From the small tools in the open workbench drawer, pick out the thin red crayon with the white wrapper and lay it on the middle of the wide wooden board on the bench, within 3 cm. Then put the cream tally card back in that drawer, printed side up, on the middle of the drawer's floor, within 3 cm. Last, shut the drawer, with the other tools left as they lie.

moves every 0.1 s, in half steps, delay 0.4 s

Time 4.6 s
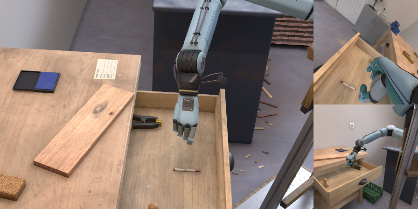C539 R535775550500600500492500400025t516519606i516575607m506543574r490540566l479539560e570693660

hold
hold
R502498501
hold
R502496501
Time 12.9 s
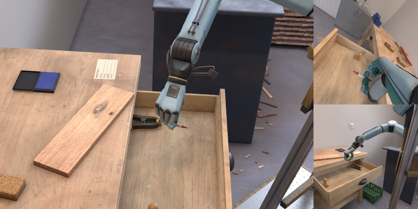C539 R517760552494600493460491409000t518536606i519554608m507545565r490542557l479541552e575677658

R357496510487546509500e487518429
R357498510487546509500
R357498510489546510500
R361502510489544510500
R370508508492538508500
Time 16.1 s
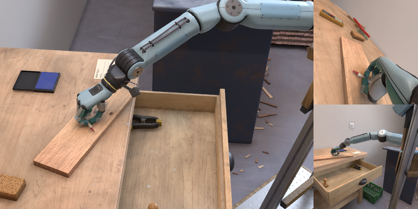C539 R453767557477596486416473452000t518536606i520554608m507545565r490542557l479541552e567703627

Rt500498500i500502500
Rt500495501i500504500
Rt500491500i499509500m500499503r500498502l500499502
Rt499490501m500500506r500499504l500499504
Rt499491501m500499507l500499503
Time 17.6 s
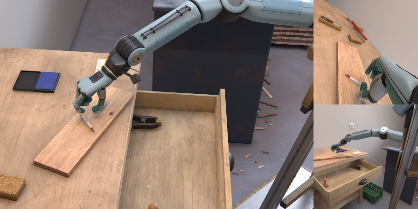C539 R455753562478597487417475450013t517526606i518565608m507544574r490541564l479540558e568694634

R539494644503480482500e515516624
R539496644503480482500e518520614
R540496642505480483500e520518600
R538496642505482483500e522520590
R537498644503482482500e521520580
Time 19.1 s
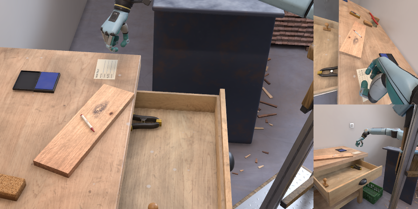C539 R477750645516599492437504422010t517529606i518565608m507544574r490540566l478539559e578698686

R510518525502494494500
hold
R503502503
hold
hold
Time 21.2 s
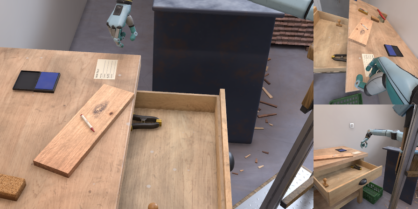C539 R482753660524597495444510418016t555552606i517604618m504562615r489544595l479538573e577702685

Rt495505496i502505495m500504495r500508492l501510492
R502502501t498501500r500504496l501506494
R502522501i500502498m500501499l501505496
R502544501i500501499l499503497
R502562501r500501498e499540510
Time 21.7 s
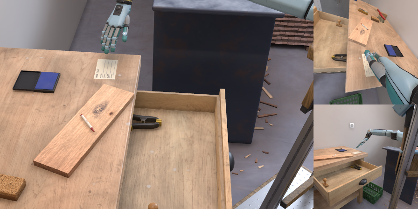C539 R482753660524597495444510418028t558604573i526642598m504652603r483643600l460617590e577702685

R502570501
R502568501502500501500
R502558501r500501498
R502546499
R502532499
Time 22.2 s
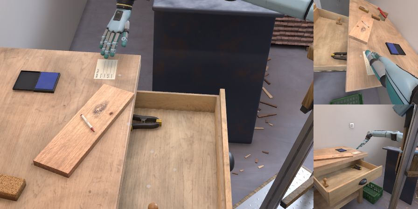C539 R482762661524597495444510418030t556604574i527643597m504653602r483644599l460622585e577707686

R502518499500500500500
R505508497r499502497
R518504492
R535502486m499500500r498502497
R553502481
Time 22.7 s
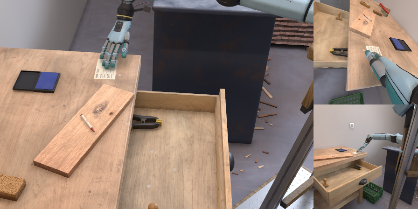C539 R481771661524597496444510418030t556604574i527643597m505654602r484643600l460623585e577712687

R564502477r500502497
R572500475
R575502474r500501497
R575500472m501499501r501501497e546468555
R575502472r501501497e543474550
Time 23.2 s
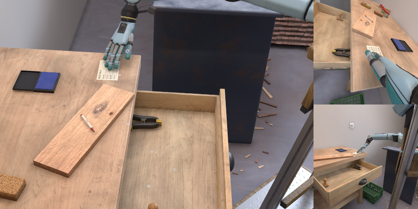C539 R487771658523597495444509418030t556604574i527643597m504655601r482645598l460623585e582708696

R573500473m501498502r501501497
R566500476m500497503r500502495
R557500480m500497503r500503494
R543500484r500503493
R527500491m500497503r500503493
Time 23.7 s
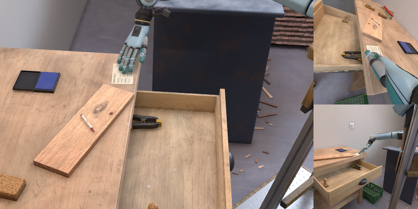C539 R501772653523597495444509418030t556604574i527643597m504655600r482646597l460623585e591702708

R516494494r500501498
R507478498m501497504r500498503
R504456499m501498503r501495508
R502426499m501498503r500496506
R502412499m500501500e506456493
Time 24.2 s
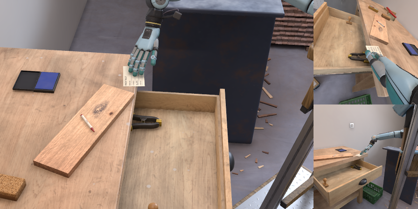C539 R509772650523597495444510418030t556604574i527643597m504654600r482649590l460623585e596699712

R501430498m499501499e505468495
Rm499501498e502488499
hold
hold
hold
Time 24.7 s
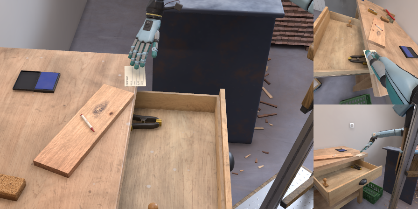C539 R509760650524597496444510418029t556604574i527643597m505653603r482645598l460623585e597692711

hold
Rt506497502i500498503m500499501
Rt521476515i499490511m501491509r501486512l501497503
Rt518446534i498475522m502476518r503443523l503476516
Rt491420545i498468523m502464519r506406497l513434511
Rt447410535m501464514r507416456l518423478
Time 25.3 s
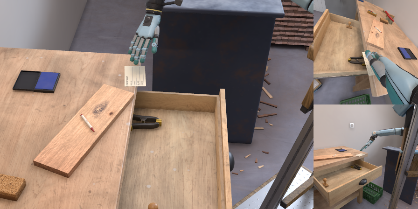C539 R509758650524597496444510418030t557603575i527643597m504653602r482645598l460623585e597692711

Rt447436517i499486507l512446460
Rt464465501l508484466
Rt488486497r500499493l504499486
Rt491499499i500497501m500498500r500500495l501500495
R504498493505490503500t494506501i500493501m500495500
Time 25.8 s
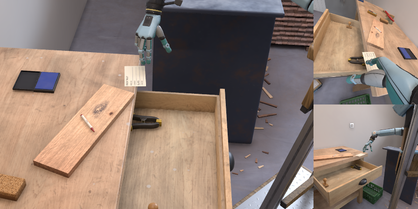C539 R509758650524597496444510418092t532501626i524607624m506609625r490541576l476539575e597692711

R506498483512478509500t496510501i500490501m500492500
R509498473519464513500t499511500i500490500m500490500
R510496470523458516500t500511500i500491500m500490500
R510496468523456516500t500510500i500490500m500490500
R510496468523456516500t500510500i500490500m500489500
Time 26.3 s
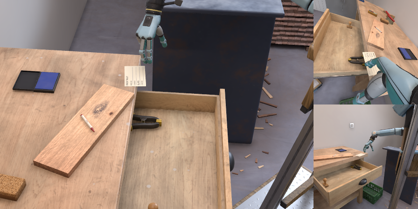C539 R509758650523597499448511416090t515496625i524598626m506602625r490540566l478539560e596691710

R510498470523456516500t500510500i500489500m500489500
R510498468522454518500t500510500i500489500m500489500
R510498470524454519500t500509500i500489500m500489500
R510498470522454518500t500509500i500495500m500489500e490482477
R512498468523456516500t500502500i500495500m500495500e490484477
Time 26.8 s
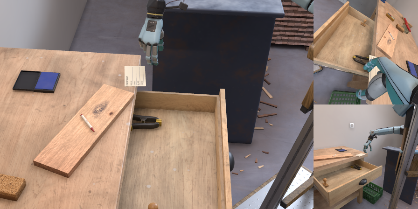C539 R510758645510598519472521406057t515512625i524582625m506585625r490540566l478539560e593687705

R512498470523456516500t500503500i500496500m500495500
R512500470525456517500t500502499i500498499m500498499
R512500470524456519500t500501500i500499500m500499500
R511502472522456518500m500499500
R511502472523456516500t500504500i500497500m500498500r500500499l501501499
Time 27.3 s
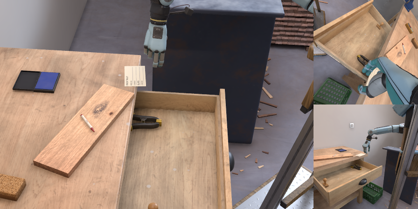C539 R511758639490594534498534406035t515521625i524571626m506572626r490540566l478539560e591683700

R511506472523454516500t500502500i500499500m500499500r500501500
R511508472523454516500e493486480
R510510476522456518500i500501500r500500501l500500501e494490484
R510514476522456518500
R509518480523456516500
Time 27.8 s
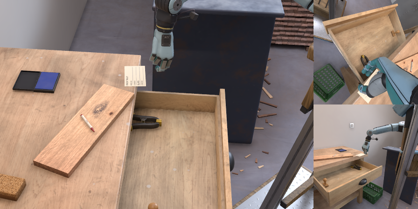C539 R512759634467585541521549416028t515525624i524568625m506569625r490540566l479539559e590678695

R508520484523456516500
R507522489523456516500
R506524493522454518500
R505526497524454519500e499496496
R502526499522454518500
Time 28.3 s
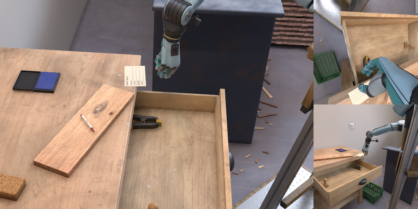C539 R513762630445573540538565434029t515525625i524569625m506569625r490540566l479539560e589676692

R499526502523456516500
R495524503523456516500
R491522504523456516500
R488520505525456517500e499500498
R484516504522456518500e499504502
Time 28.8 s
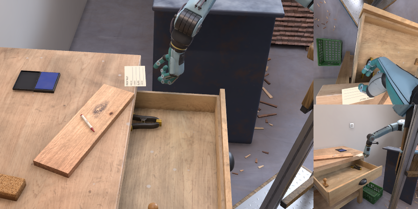C539 R512767629426560531546578459029t515525625i524569625m506569625r490540566l479539560e588675690

R482512506522456518500e499504502
R470508505519462515500e496510501
R457504505514474510500
R448502503
R450500503503494503500
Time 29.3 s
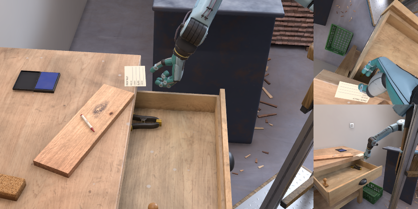C539 R509770629413547515545588486029t515525625i524569625m506569625r490540566l479539560e588675690

R464498503
hold
R494498500
hold
hold
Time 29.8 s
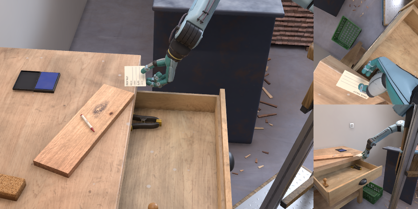C539 R500771630410542507542591497029t515525625i524569625m506569625r490540566l479539560e586678688

hold
Rt500503500i500498500m501498500
Rt500506500i500495500m501495500
Rm500495500
Rt500505500i500495500m500495500
Rt500504500i500495500m500495500
Rt500505500i500495500m500495500
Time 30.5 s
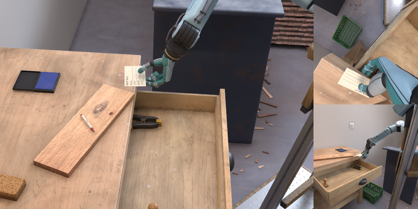C539 R498771630410542507542591497027t515526625i524568625m506568625r490540566l479539560e586678688

Rt499505500i500495500m500495500
Rt499505500i500495500m500495500
Rt500505500i500495500m500495500
Rt500505500i500495500m500495500
Rt500505500i500494500m500494500
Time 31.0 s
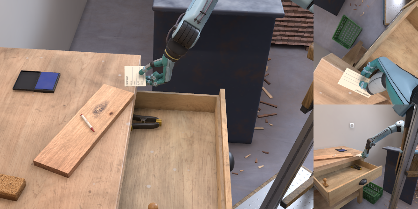C539 R498771630410542507542591497011t516534625i524560625m506560625r490540566l479539560e586678688

Rt500504499i499498499m500498499r500500499l500500499
Rt501507497i499498498m499498498r500500497l500500497
hold
Rt501508497i499496499m500495498r500500497l501500497
Rm500495499r500500497l501500498
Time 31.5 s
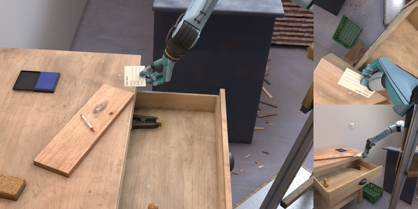C539 R498771630410542507542591497000t515539625i524553626m507553626r490540566l479539560e586678688

Rt501507499r500500497l500500498
hold
Rt501508498r500501498l500501498
hold
R502496499
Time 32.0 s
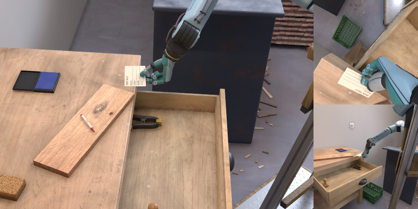C539 R498771630409542507542591497000t515540624i523553625m507553626r490540562l479539556e586678688

R504484499
R509464498
R522448485e517464498
R540440467e518456492
R561450439e512456478
R578466413e501462463
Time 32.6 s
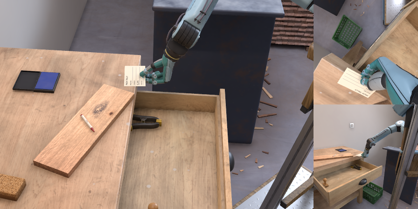C539 R499770630410542507542591496000t515541625i523553626m506553626r491541560l479540554e586677688

R587486394501500498500e487472445
R590500383e478484434
R582512376499500496500e467498421
R569520369500500492500e459512413
R552528365499500489500e451528403
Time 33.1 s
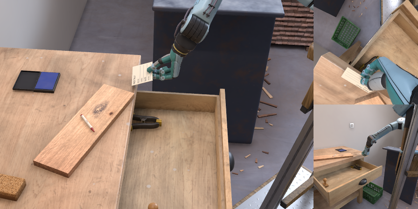C539 R508761621410542507542591497000t515541625i523553626m506552626r491541560l479540554e588669683

R537534359499500487500e448540391
R520540359499500487500e449550388
R508546357499500487500e451558384
R499554361499498487500e454572383
R494562364499498487500e460576382
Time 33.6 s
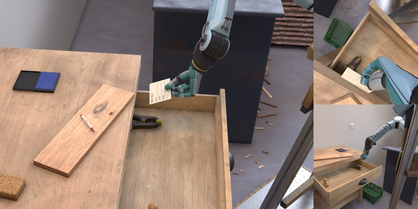C539 R522765595411546507546589496000t515541625i523553626m506552626r491541560l479540554e580671666

R487576381499498489500e465586394
R484592401499500489500e471594406
R482604435499500489500t500507498i500497499m500496498r499501499e477592430
R482610464e481592454
R485602488500498494500
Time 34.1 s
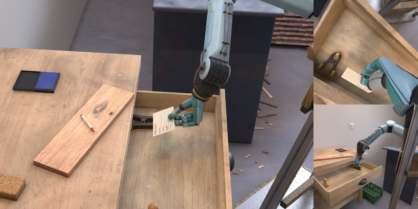C539 R523776568416554506554584496000t515541625i523553626m506552626r491541560l479540554e571685643

R492592498
R496572499
R500556500
R502536501
hold
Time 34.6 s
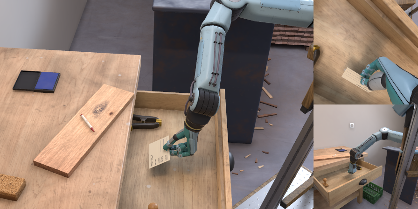C539 R519796557419559506559581496000t515541625i524553625m507552626r490542559l479541554e567702633

R502506501
hold
hold
hold
hold
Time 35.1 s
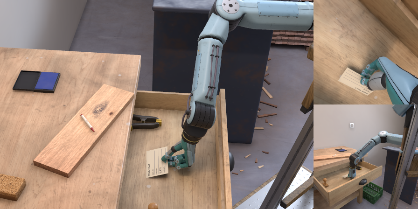C539 R519806557420559506559580496000t515540625i524553625m507553626r490542559l479540554e567706631

hold
R501498502
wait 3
R500494500499502487500i499498500
R500492500499502473500t500503499i500499500m500498499e497526512
R500492500498502460500t500499500i500500499m500500499e496534507
R502494499497502454500i500500499m500501500e497540503
